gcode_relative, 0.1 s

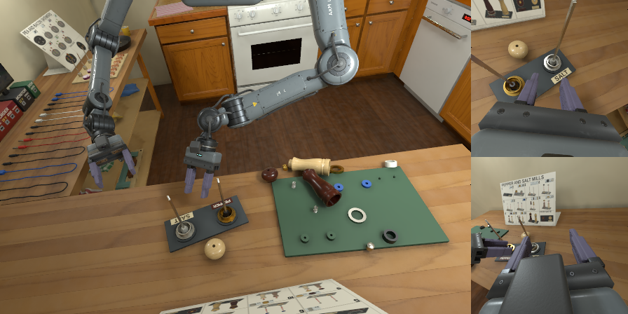R 580 -171 186, 70 69 -18, 70 -71 0, 78. L 522 25 95, 70 -7 -71, -10 -99 0, 44. Base. Camera 898 328 686, -64 -28 -71, -29 95 -11

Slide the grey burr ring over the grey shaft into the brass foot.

T2 G91 G1 X-13.9 Y10.7 Z3.6 A0.0 B0.0 C0.0 S49.2
